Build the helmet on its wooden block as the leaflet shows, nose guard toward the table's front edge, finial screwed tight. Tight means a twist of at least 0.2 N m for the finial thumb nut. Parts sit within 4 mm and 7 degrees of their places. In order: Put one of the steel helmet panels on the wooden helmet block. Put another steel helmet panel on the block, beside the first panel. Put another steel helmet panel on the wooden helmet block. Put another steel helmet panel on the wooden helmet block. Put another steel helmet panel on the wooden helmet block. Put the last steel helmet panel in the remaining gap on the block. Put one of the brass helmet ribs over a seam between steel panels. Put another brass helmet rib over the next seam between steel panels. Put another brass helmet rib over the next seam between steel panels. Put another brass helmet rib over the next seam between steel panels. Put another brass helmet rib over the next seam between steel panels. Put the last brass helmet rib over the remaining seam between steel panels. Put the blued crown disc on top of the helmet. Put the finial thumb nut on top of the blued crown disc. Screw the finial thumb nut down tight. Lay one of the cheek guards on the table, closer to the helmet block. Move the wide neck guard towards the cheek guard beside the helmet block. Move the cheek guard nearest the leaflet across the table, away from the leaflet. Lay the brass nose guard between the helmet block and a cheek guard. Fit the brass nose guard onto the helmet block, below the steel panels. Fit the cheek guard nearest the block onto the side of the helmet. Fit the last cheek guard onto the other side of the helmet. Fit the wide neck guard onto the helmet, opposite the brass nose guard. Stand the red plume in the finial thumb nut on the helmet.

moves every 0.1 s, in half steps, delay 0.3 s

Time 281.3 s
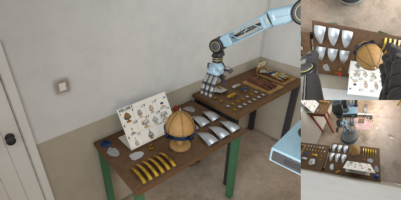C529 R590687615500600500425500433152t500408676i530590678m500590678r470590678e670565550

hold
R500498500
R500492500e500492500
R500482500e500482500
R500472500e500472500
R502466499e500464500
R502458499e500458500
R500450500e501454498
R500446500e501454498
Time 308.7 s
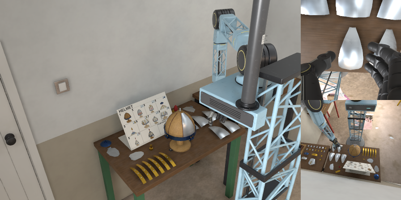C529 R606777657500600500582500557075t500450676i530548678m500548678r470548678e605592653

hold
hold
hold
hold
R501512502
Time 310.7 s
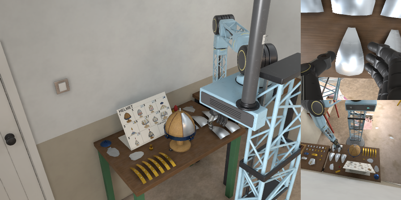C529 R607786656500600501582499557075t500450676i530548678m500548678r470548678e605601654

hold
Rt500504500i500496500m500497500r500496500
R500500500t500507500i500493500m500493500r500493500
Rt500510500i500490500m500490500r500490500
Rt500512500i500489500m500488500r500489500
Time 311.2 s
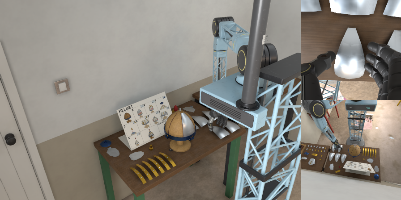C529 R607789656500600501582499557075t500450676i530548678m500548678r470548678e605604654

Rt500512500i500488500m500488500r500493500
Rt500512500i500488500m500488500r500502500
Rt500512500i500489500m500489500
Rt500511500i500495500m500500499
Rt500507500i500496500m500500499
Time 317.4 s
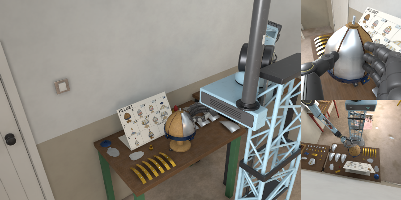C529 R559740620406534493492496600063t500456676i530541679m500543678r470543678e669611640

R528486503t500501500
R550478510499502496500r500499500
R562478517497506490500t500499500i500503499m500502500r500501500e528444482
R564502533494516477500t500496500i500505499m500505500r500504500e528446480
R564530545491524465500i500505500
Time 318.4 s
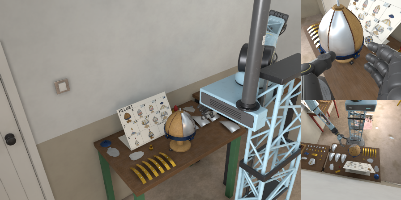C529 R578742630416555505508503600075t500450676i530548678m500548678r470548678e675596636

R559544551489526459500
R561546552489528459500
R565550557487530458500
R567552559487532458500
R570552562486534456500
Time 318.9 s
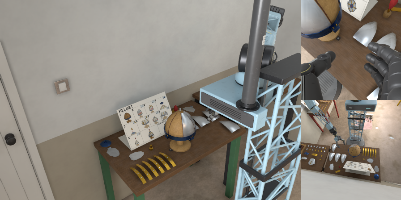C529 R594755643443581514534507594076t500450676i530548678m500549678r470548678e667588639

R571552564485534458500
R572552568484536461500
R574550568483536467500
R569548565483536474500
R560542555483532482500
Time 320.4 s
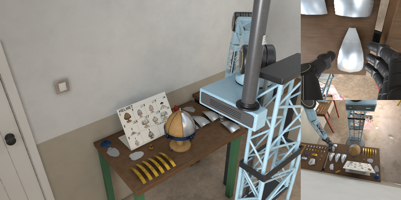C529 R631781673500600500582500557076t500450676i530548678m500549678r470548678e632598652

R504526499
R502522499502500499500
R499520498
R498514499
hold
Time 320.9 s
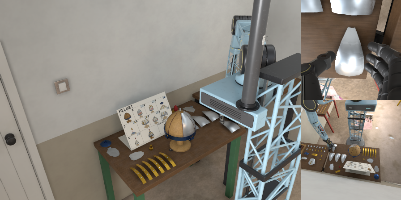C529 R632787673500600501582499557076t500450676i530548678m500549678r470548678e632603652

hold
Rt500502500i500498500m500498500r500498500
Rt500505500i500495500m500495500r500495500
Rt500509500i500491500m500491500r500491500
Rt500511500i500489500m500489500r500489500
Rt500512500i500488500m500488500r500488500
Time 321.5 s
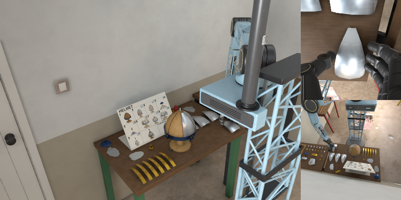C529 R632789673500600501582499557075t500450676i530548678m500548678r470548678e631606652

R500500500t500512500i500488500m500488500r500502500
Rt500512500i500488500m500489501
Rt500512500i500494500m500501500
Rt500506500i500494500
Rt500507499
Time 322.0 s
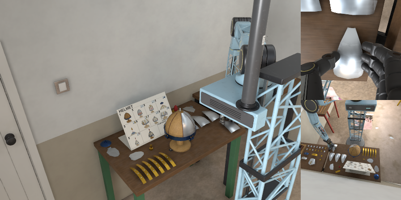C529 R632789673500600501582499557050t500462676i530532678m500535678r470541679e632605652

Rt500503499i500499500m500497499
Rt500512496i500496498m500492498r500494499
Rt500522492i500491496m500486497r500488498
Rt500530488i500487495m500482495r500484497
Rt500528489i500490497
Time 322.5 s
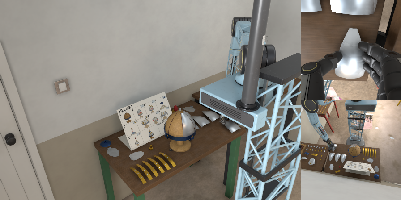C529 R632789673500600501582499557048t500467676i530525678m500538679r470544678e632605652

Rm500481496
Rr500483497
Rt500526490
hold
R500496500
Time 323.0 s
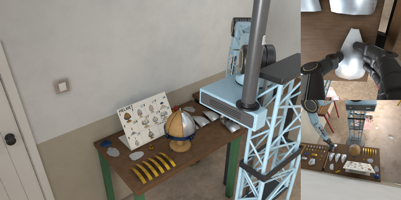C529 R632789673500600502582499557045t500470675i530512674m500539679r470545678e632606652

R500486500
R500470500498498501500
R491452496496492501500
R477440492492484502500
R453442487486470504500e509450494
R434450478481456507500e521466492
R425458474478450512500e545486490
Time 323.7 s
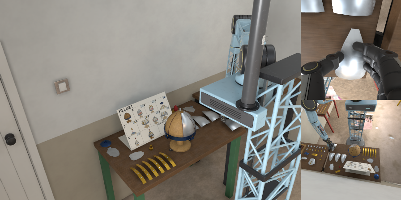C529 R631784673500600501581500559045t500471675i530512674m500540679r470546678e632600652

R424458472475448517500e560494486
R427458474477450523500e571510486
R425458474478452526500e578518482
R427458476481454530500
R428458478482454534500
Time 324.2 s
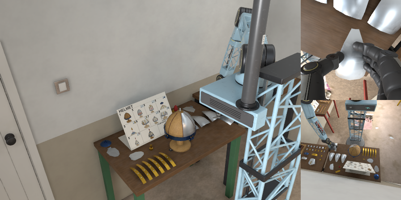C529 R616771667495599485554516583045t500472675i530512674m500540679r470546678e639592650

R428458478483456538500
R428460478483456539500
R430460477484458541500
R432460477486460543500e547566483
R432462477489462544500
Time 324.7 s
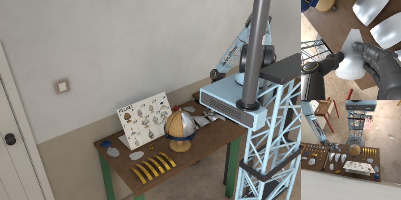C529 R596761660481591464510538592045t500472675i530512674m500540679r470546678e655598646

R433462474489464544500
R434462476489464544500
R434464476489464546500e504578493
R436464476489466546500e500582492
R438464475489466546500
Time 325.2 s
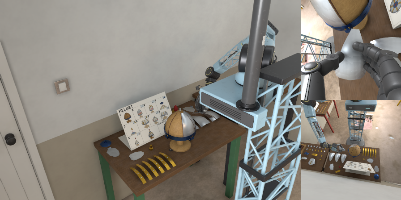C529 R579750654466577446462542583045t500472675i530512674m500540679r470546678e665613642

R436464476492468548500
R436464476492468548500
R440466474491470546500
R442470476493472543500e459568500
R453478479493478535500
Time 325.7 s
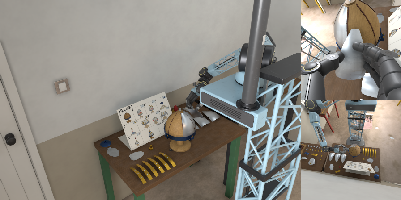C529 R562741648458556428425523562045t500472675i530512674m500540679r470546678e663631641

R467484484494484524500
R483490492497492513500
R493496498
R500498500499500502500
hold
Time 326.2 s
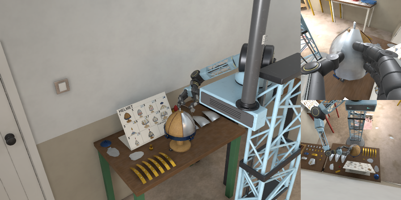C529 R549733642460537416409498542045t500472675i530512674m500540679r470546678e655645641

hold
R497506490
R495512483498502501500
R494516483
R496516491
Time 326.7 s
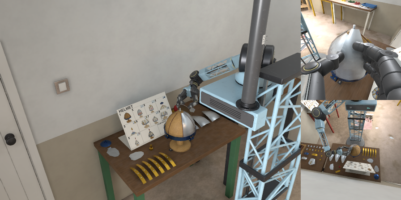C529 R548733642460536415409496541045t500472675i530512674m500540679r470546678e654647641

R498516494
R499516496502500499500
R499518498
R499520498e488502503
R500514500e486494508
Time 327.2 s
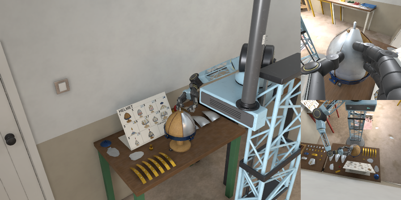C529 R547737639459535416409496542045t500472675i530512674m500540679r470546678e653649640

R500506500e488486509
Re493490506
hold
hold
Rt500521492i500503501m500482496r500483498
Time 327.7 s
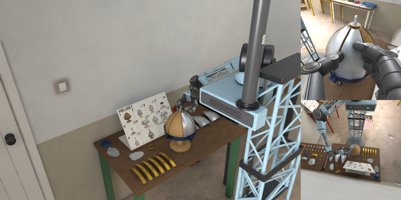C529 R547740638459535416409496542045t500472675i530512674m500540679r470546678e651649641

Rt500506497i500514503m500490497r500489499
Rt500489501i500526505m500500499r500495500
Rt500483501i500526504m500504499r500498500
R500502500t500482501i500520502m500505499
Rr500499500
Rt500494500r500498500
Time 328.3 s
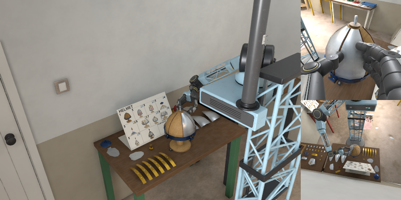C529 R547740638459536416409496542046t500470675i530524677m500539679r470545678e651648642

Rt500499500
R503498505
R509490518
R515480535501502496500r500497500
R519472551501506489500
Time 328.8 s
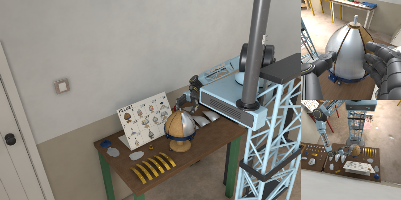C529 R547741638459535416409495542067t500453676i530543678m500544678r470545678e651648642

R515482550502512477500t500497500i500504500m500503500r500504500
R504506540505520464500t500496500i500505500m500505500r500506500
R494524533507526455500t500496500m500504500
R493532529508530452500e489448515
R493532529508532452500
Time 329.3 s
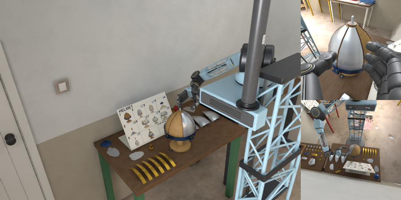C529 R550737648459540418411502546068t500454676i530544678m500544678r470543678e651642644

R497534528509536454500
R497534530509538454500
R501536527507538457500
R501536527508538459500
R502538524508540461500
